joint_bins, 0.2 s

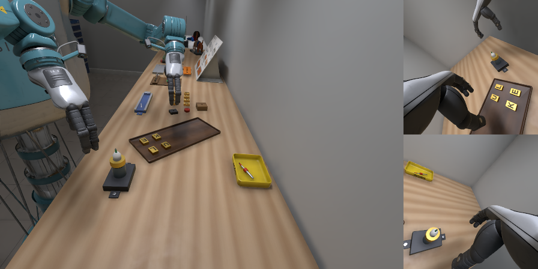R joints 96 21 -103 124 52 -98 122, 408 -68 176, 1 1 -100, 95 -30 0, 85, tips 15 -4 124, 21 97 125, 5 97 126. L joints 35 60 -31 119 74 -69 -7, 429 244 170, 0 0 -100, -65 76 0, 59, tips 15 -10 124, 21 -84 126, 4 -84 125. Torso joints 386. Base. Camera 776 -279 423, -33 78 -53, 89 45 9

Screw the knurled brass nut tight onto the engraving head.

130 144 128 143 126 127 126 228 128 128 128 128 128 128 128 128 128 128 128 128 128 128 128 128 158 128 128 128 128 128 128 128 128 128 128 128 128 128
